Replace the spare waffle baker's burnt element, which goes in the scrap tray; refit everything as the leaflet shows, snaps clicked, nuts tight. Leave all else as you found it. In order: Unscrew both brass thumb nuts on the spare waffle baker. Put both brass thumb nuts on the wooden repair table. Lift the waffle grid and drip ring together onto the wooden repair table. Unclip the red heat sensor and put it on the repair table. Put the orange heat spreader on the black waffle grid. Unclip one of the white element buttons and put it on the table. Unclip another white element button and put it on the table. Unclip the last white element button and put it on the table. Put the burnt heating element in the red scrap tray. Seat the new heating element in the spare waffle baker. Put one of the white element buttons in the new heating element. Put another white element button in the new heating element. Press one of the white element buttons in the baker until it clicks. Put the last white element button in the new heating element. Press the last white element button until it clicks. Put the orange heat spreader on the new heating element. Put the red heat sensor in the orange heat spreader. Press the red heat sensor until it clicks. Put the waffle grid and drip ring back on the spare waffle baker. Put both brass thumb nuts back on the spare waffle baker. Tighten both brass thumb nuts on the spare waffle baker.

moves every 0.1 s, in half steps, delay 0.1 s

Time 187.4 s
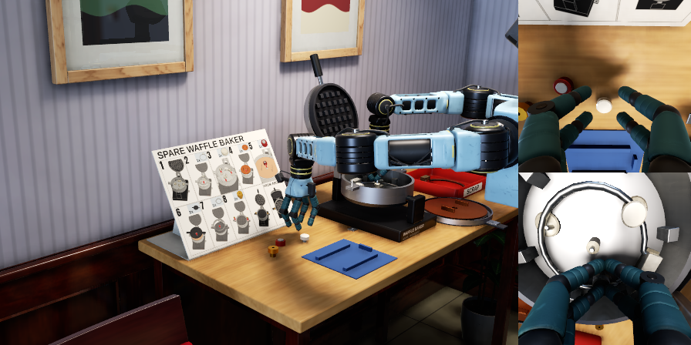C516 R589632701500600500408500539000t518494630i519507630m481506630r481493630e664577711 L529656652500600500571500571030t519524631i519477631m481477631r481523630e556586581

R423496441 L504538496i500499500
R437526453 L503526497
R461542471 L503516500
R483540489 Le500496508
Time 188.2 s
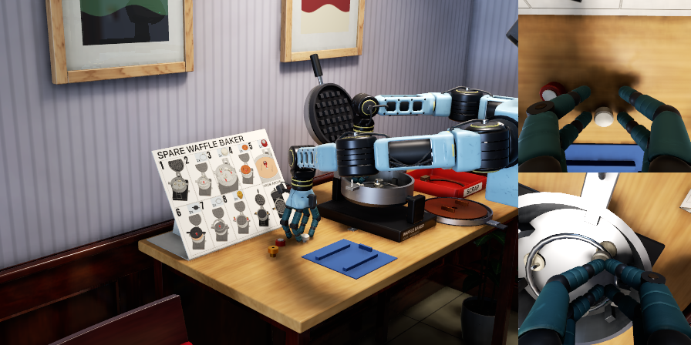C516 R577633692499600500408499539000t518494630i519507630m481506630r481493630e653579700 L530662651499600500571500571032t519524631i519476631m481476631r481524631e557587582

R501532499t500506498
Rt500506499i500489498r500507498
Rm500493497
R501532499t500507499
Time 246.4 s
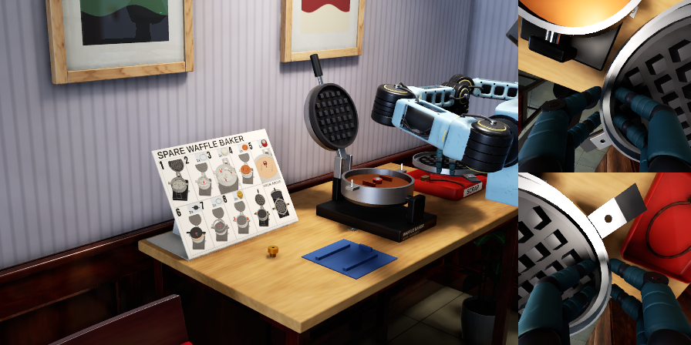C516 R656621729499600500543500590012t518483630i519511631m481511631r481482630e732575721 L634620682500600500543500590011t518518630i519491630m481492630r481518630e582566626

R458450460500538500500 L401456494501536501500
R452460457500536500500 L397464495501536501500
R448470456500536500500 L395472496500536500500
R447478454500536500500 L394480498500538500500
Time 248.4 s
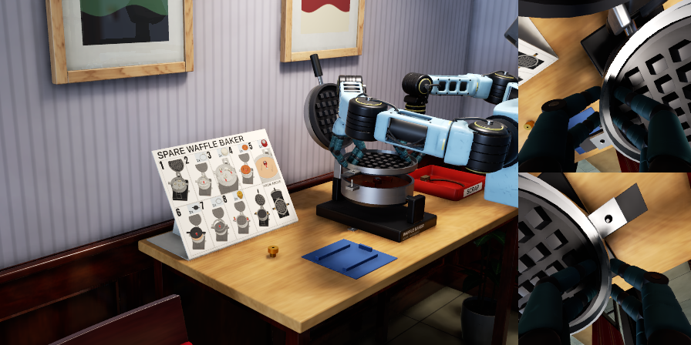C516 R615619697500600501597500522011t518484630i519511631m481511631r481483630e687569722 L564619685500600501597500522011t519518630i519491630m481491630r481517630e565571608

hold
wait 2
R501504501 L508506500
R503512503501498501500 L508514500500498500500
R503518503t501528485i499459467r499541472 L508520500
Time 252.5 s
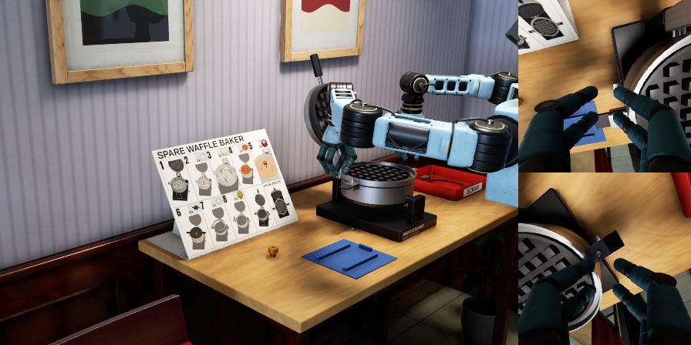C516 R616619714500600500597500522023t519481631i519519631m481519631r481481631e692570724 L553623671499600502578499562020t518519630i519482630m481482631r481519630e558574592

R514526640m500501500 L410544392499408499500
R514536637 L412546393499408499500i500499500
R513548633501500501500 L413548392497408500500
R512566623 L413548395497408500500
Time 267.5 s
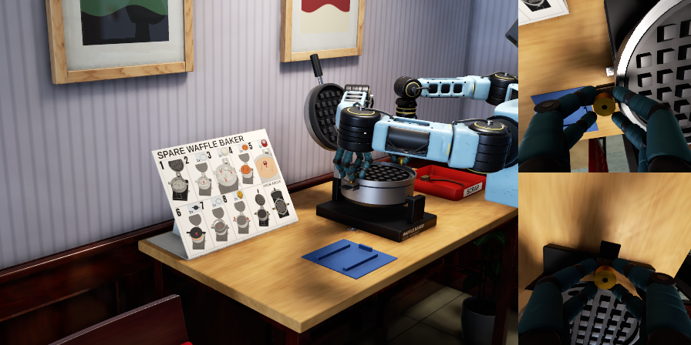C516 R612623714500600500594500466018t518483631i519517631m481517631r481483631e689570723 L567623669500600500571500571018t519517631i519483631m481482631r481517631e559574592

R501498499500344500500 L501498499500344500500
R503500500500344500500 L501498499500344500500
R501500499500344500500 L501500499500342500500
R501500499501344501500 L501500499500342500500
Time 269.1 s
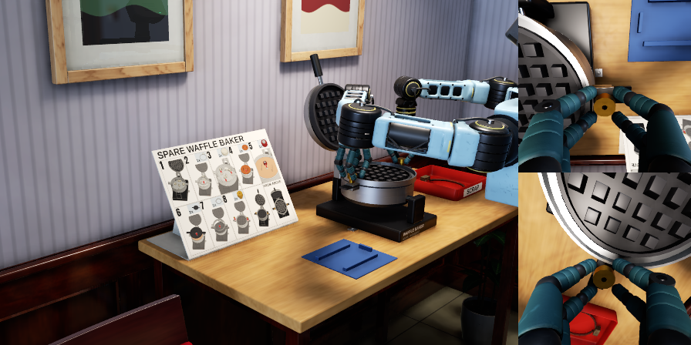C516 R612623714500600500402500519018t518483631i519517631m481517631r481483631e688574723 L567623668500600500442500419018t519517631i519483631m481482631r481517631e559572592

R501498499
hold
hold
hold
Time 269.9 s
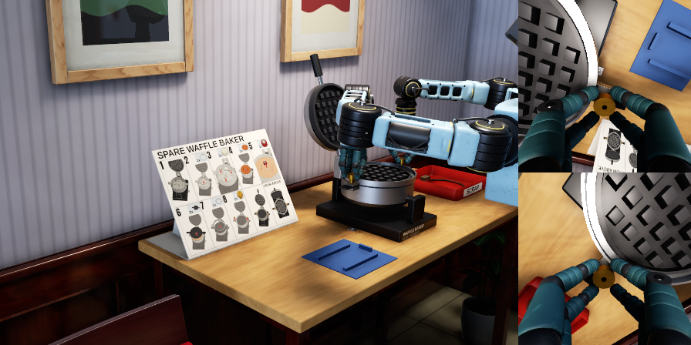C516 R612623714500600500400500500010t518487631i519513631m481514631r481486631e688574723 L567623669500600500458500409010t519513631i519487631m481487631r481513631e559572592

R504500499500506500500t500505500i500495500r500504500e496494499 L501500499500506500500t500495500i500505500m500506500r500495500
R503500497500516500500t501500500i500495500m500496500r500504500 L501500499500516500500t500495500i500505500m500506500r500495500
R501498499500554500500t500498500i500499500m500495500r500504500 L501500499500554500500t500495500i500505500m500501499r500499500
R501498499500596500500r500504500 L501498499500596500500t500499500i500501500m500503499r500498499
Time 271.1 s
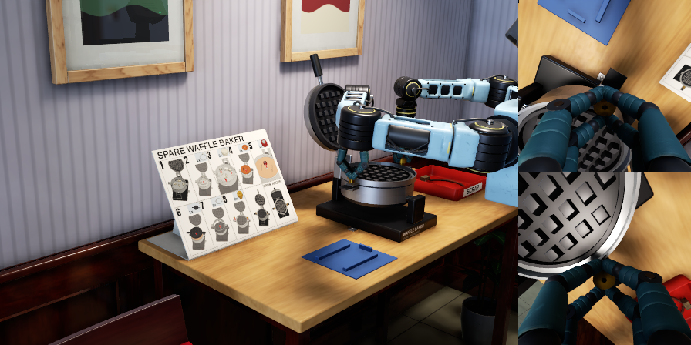C516 R613623714500600500506500600000t519492630i519504629m481506631r481495630e689572723 L567623669500600500412500547000t520502628i519495630m481498629r481504630e559574592

R501496499501658501500 L501496499500658500500
R501496499501658501500 L501498499500658500500
R501498499500656500500e499490499 L501496499500656500500i500517491
R501498499500656500500 L501496499501656501500
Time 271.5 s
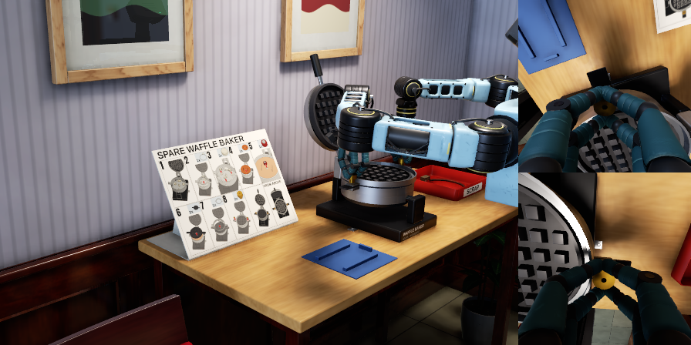C516 R613623714500600500578500563000t519492630i519503629m481506631r481495630e689572723 L567623669500600500476500597000t520501628i519495630m481498629r481505630e559575593

R501496499500656500500 L501496499501656501500
R500496500500658500500 L501498499503658500500
R500496500500658500500 L501498499500658500500e501498504
R500496500500658500500 L501498499500658500500
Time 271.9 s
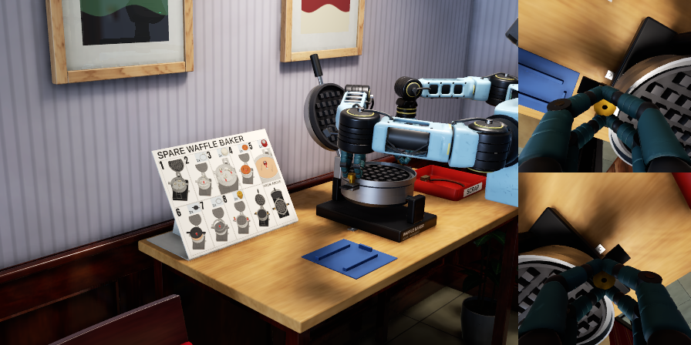C516 R613623714500600500599500486000t519492630i519504629m481506631r481495630e689570723 L567623668500600500555500584000t520502628i519495630m481499629r481505630e558575593

R500498500500656500500e497488497 L501496499500658500500
R500498500500656500500 L501496499500658500500m500515492
R500496500500656500500 L501496499500656500500
R503496500500656500500 L501498499500656500500
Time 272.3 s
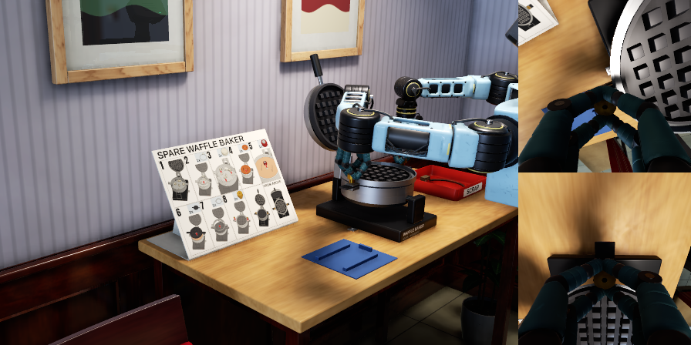C516 R612623714500600500556500417000t519492630i519504630m481506631r481495630e689569723 L567623668500600500599500516000t520502628i519495630m481499629r481505630e558575593

R503496500500658500500 L503498500500656500500
R503496500500658500500 L503498500500658500500m500515491
R503496500500658500500 L503496500500658500500
R503496500499656501500e497488497 L503496497500658500500
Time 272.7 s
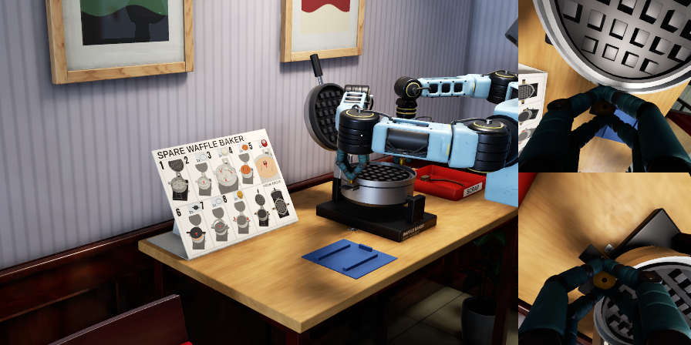C516 R612623714500600500477500403000t519492630i519504629m481506631r481495630e689568723 L567623669500600500578500438000t520502628i519495630m481499629r481506630e558576593

R503496500499656501500 L503496497500656500500
R503496500499650501500 L503496497500650500500r500482490
R503496500499612499500 L503498497500610500500
L503498497500566500500
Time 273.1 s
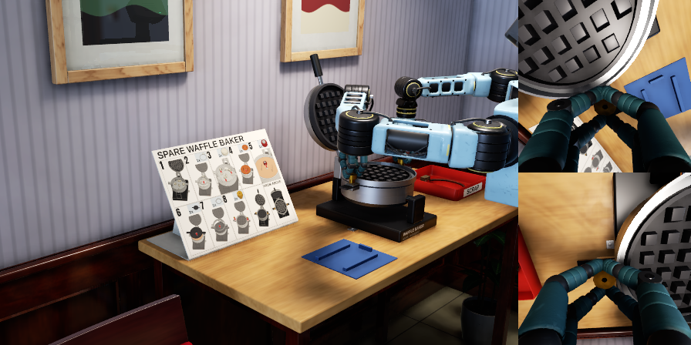C516 R612624714500600500415500447000t519492630i519504629m481506631r481495630e689566723 L567623669500600500512500401000t520502628i519495630m481499629r481505630e558576593

hold
R503496500500510500500
Lt499495498i500515492m500513493r500485493
Lt499496499i500512494m500510495r500488495
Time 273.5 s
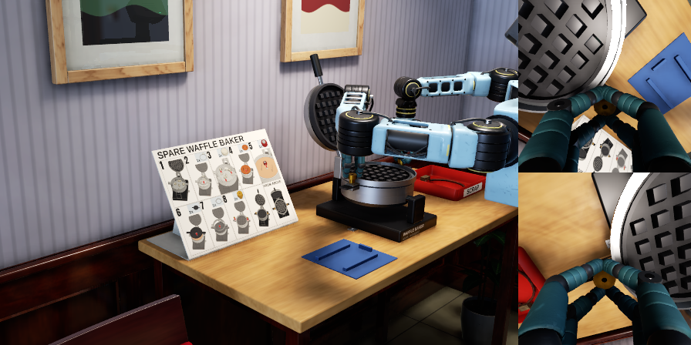C516 R612624714500600500409500458000t519492630i519504629m481506631r481495630e689566722 L567623669500600500499500400000t520502628i519495630m481499630r481505630e558577593

Lt499496498i500513493m500511494r500487494
Li500512494m500510494r500488494
R501496499500498500500t500505497i500491495m500488493r500510494 Lt499501500i500506496m500504497r500494496
R501496499500496500500t500497500i500504500m500501498r500497499 L501498499500498500500t499509501i500496499m500493500r500504499
Rt500491501i500512501m500510500r500489501 Lt499515503i500488501m500486502r500512501
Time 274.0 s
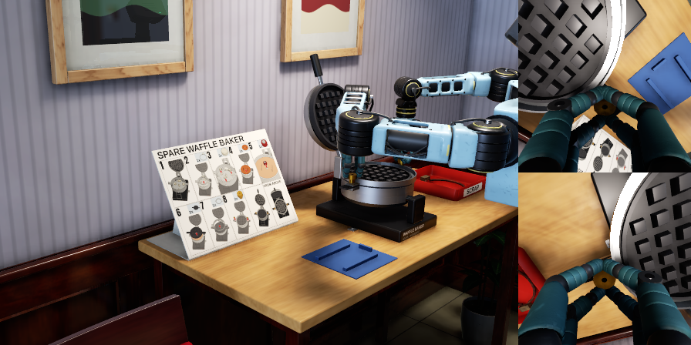C516 R612624714500600500409500458000t519492630i519504630m481506631r481495630e689566722 L567623669500600500499500400000t519502629i519495630m481498629r481504630e558577593

R501498499500496500500i500514501m500510500r500488501 L501498499500496500500t499515502i500487501m500484502r500513501
R501498499500494500500i500514501m500509501r500489501 L501498499500494500500t499512502i500488502m500485502r500513502
R501502499500484500500i500509501r500494501 L501500499500484500500t500504500i500494500m500493500r500506500
R501500499501446501500i500502500r500498500 L501500499500446500500i500499500m500498500r500502500
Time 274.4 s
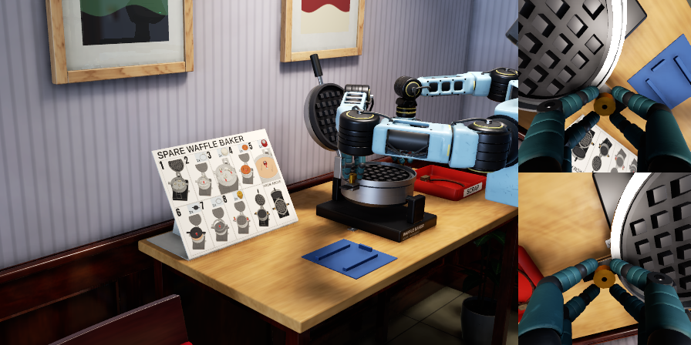C516 R612623714500600500410500456017t519484631i519517631m481516631r481484631e689566722 L567623669500600500502500400019t518518631i519483631m481483631r481517631e558577593

R501500499501404501500i500499500 L501498499500404500500t500498500m500501500r500499500e500494497
R503498497501370501500 L501498499500370500500
R503500497500352500500 L501498499500354500500
R503500497500346500500 L501500499500346500500m500501500
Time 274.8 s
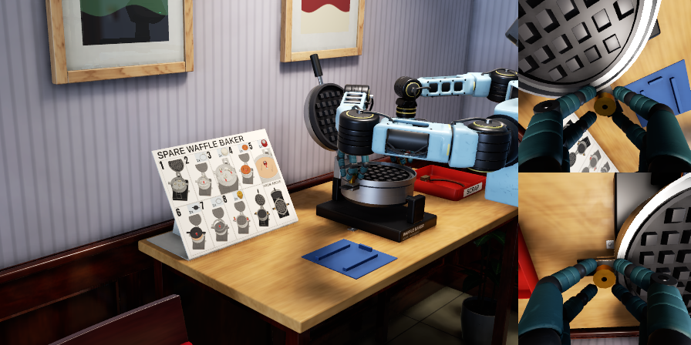C516 R612623714500600500441500420018t519483631i519518631m481517631r481483631e689567723 L567623669500600500548500412018t518517631i519483631m481482631r481517631e558576593

R501500499500344500500 L501498499500344500500
R501498499501344501500 L500498497500342500500
R501498499501344501500 L501498496500344500500
R501498499501342501500 L503498497500344500500e501492501
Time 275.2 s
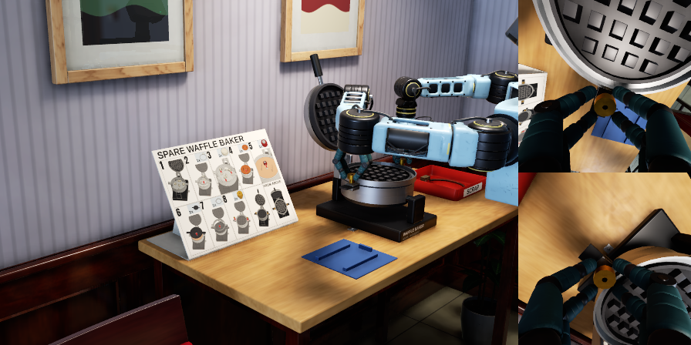C516 R612623714500600499519499402018t519483631i519518631m481517631r481483631e689569723 L567623669500600500597500475018t518517631i519483631m481483631r481517631e558576593

R501498499503342500500e496504499 L503500497500344500500
R501498499501342501500 L501498499500342500500
R501498499501344501500 L501498499500342500500
R501500499501344501500 L501498499500342500500
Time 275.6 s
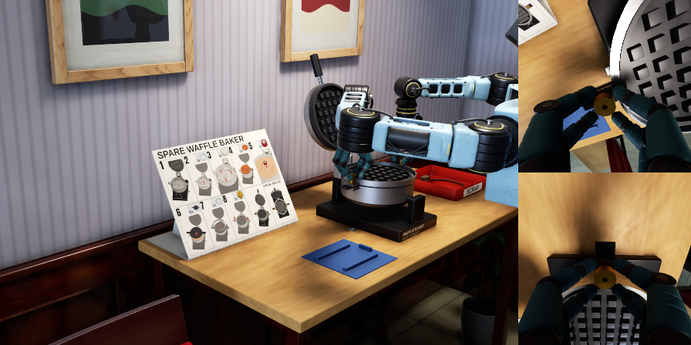C516 R612623714500600500585500448018t519483631i519518631m481517631r481483631e689570723 L567623669501600500584500555018t518517631i519483631m481483631r481517631e558574592

R501500499501344501500 L501498499499344501500
R501500499500344500500 L501498499499344501500
R501498499500344500500 L501498499499344501500
R501498499500344500500e496500499 L501500499500344500500
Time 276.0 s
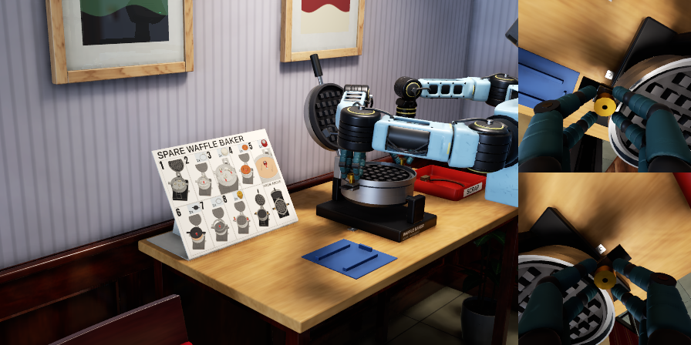C516 R612623714500600500596500527018t519483631i519518631m481517631r481483631e689571723 L567623669500600500516500599018t518517631i519483631m481483631r481517631e559574593

R504498499501342501500 L501500499500342500500
R503500497501342501500 L501500499500342500500
R503498497501342501500 L501498499500342500500
R501500499501344501500 L501498499500344500500
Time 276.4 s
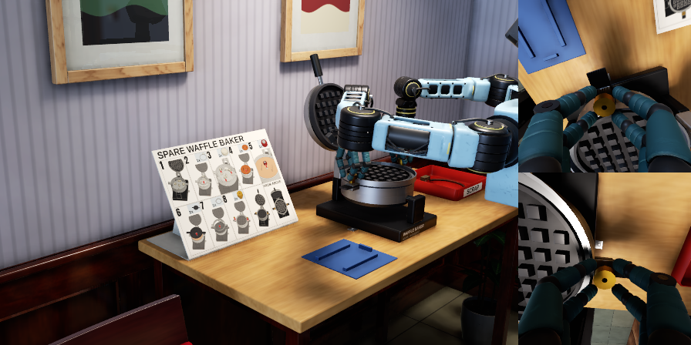C516 R612623714500600500545500590018t519483631i519518631m481517631r481483631e689572723 L567623669500600500438500578018t518517631i519483631m481483631r481517631e559574592

R501500499500344500500 L501498499500344500500
R501500499500344500500 L501500499500344500500
R501498499500344500500 L501500499500344500500e501494504
R501498499500344500500 L501500499500344500500
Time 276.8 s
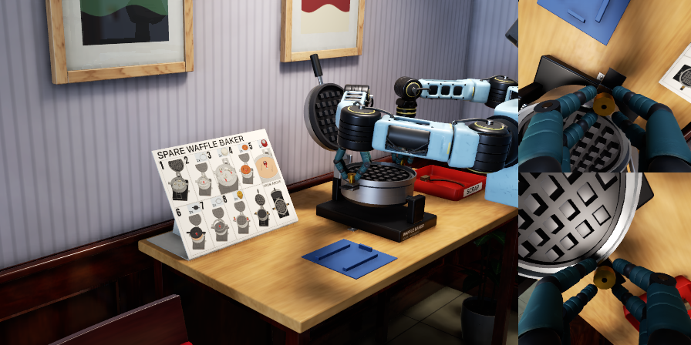C516 R612624714500600500464500593018t519483631i519518631m481517631r481483631e689573723 L567623669500600500400500508018t518517631i519483631m481483631r481517631e559574592

R501498499500344500500 L503498497499342499500
R501500499500342500500 L503498497499342499500
R501500499501350501500 L501498499500350500500
R501500499501388501500e500500500 L501498499500390500500
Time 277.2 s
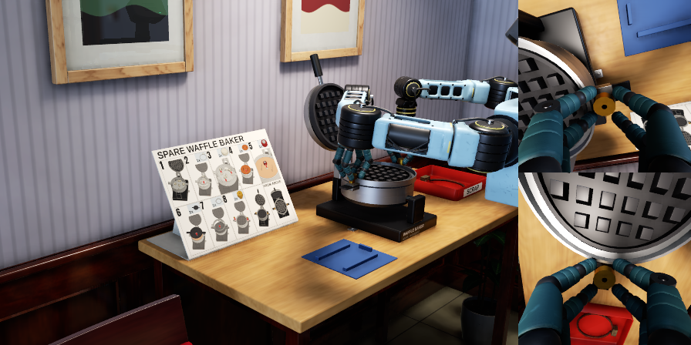C516 R612623714500600500407500537018t519483631i519518631m481517631r481483631e688574723 L567623669500600500427500431018t518517631i519483631m481483631r481517631e559573593

L501498499500434500500
R501498499500472500500
hold
hold
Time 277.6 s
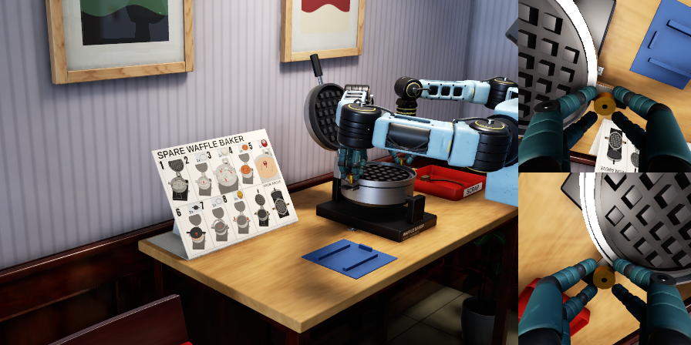C516 R612623714500600500400500499018t519483631i519518631m481517631r481483631e689574724 L567623669500600500458500409018t518517631i519483631m481483631r481517631e559572593

hold
Rt500504500i500496500m500495500r500504500 L501500499t500495500i500505500m500505500r500495500
R503498500500502500500 L501500499500502500500
Rt500504500r500504500 L501500499500504500500t500495500i500505500m500505500r500495500
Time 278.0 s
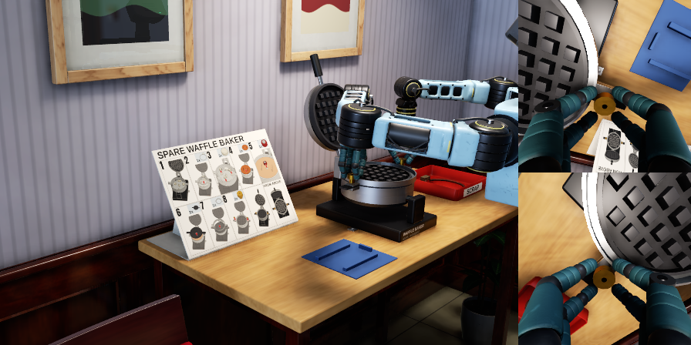C516 R612623714500600500400500499013t519486631i519515631m481514631r481485631e689574724 L567623669500600500459500409012t518514631i519486631m481486631r481514631e559572593

R503498500500504500500t500504500i500496500m500495500r500504500 Lt500494500i500505500m500505500r500495500
R501498499500506500500t500504500i500496500m500495500r500504500 L501500499500506500500t500495500i500505500m500505500r500495500
R501500499500516500500t500504500m500495500r500504500 L501500499500516500500t500494500i500505500m500505500r500495500
R501500499500554500500t500499500i500496500m500495500r500504500 L501498499501554501500t500500499i500500499m500505500r500494500
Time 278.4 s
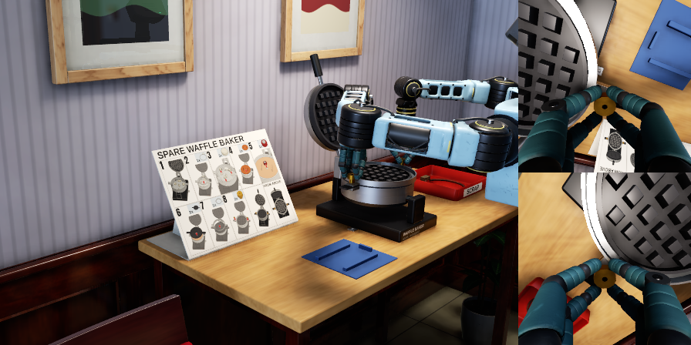C516 R613623714500600500400500502005t519490631i519511631m481509631r481489631e689573724 L567623669500600500455500410003t518509632i519490631m481491631r481510631e559572593

R501500499500596500500i500496500m500495500r500504500 L501498499501596501500t500497499i500504499m500503499r500496499
R501500499500630500500r500504500 L501500499500630500500t500493496i500511495m500509495r500490495
R501498499500648500500i500496500r500504500 L501500499500648500500t500487495i500518492m500516491r500484491
R501498499500654500500i500497500m500499499r500504500e499492499 L501498499500654500500t500488494i500519490m500518490r500482489e501500504
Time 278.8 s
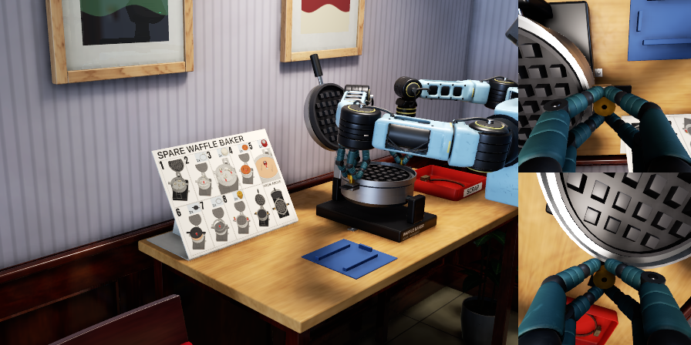C516 R612623714500600500417500556003t519488631i519507630m481507632r481492631e689573723 L567623669500600500414500448000t519505630i519493630m481494630r481506631e559573593

R501498499500656500500t500503499i500497499m500493497r500504498 L501498499500656500500r500483490
R503498497500656500500t500508497i500491495m500486493r500511494 L501498499500656500500
R503498497500656500500t500512495i500485491m500479489r500518490 L501498499500656500500
R503498497500656500500i500485491m500479489r500518490 L501498499501658501500
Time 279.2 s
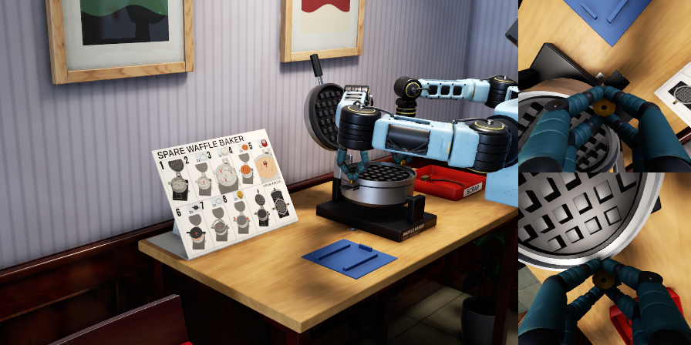C516 R612624714500600500484500599000t519492630i519504629m481506631r481494631e689572723 L567623669500600500404500528000t519504630i519493630m481495630r481506630e559573593

R503498497500658500500t500510495i500485492r500518490 L501496499501658501500
R503498497500658500500m500480489e499492499 L501496499501658501500
R500498497500658500500t500496502i500500502m500499500r500502501 L501498499500656500500
R500498497500656500500t499500500i500498499m500493497r500505498 L501498499500656500500
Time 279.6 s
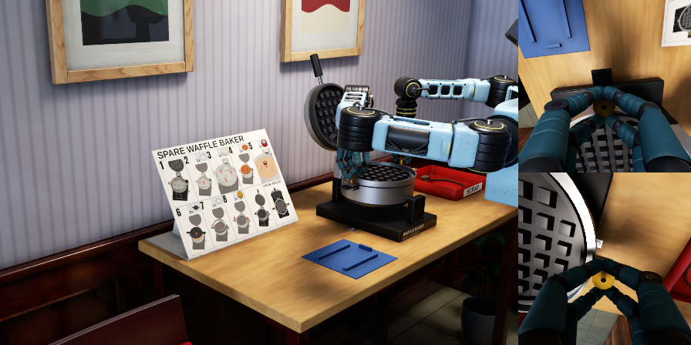C516 R613624714500600500562500578000t519492630i519504629m481505631r481494631e689571723 L567623669500600500456500590000t519504630i519493630m481495630r481506630e559574593

R500498497500656500500t499505498i500491496m500486493r500512494 L501498499500656500500
R501498499500656500500t500511495i500484491m500479488r500519489 L501498499500658500500
R501498499500658500500i500485491 L500496497501658499500
R500498500500658500500t500510495i500485491e497490497 L500496497501658499500e499498499
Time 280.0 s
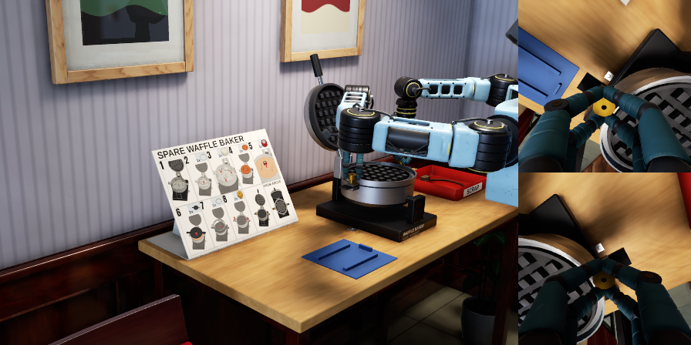C516 R613624714500600500600500507000t519492630i519503630m481506631r481495631e689571723 L567623669500600500537500593000t519504630i519493630m481495630r481506630e559575593

R500498500500658500500 L500496497500656500500
R500498500500656500500 L501496499501656501500
R500498500500656500500 L501498499500656500500i500515492
R500498500500656500500 L501498499500658500500
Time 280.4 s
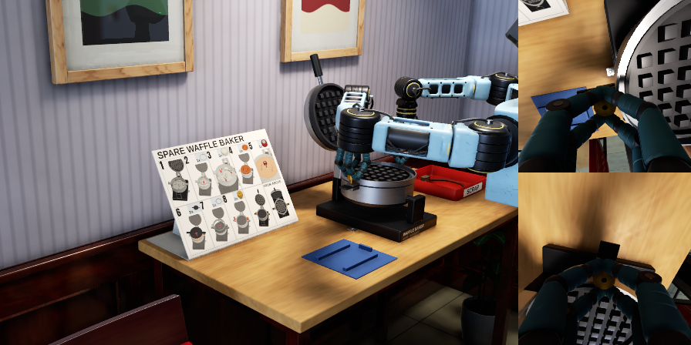C516 R613624714500600500573500431000t519492629i519503629m481506631r481495630e689569723 L567623669500600500593500536000t519502629i519495629m481495630r481506630e559575593

R500498500500658500500 L501498499500658500500
R501498501500658500500e497488497 L501496499500658500500
R501498501499658499500 L501496499500656500500
R501498501499656499500 L501496499500656500500
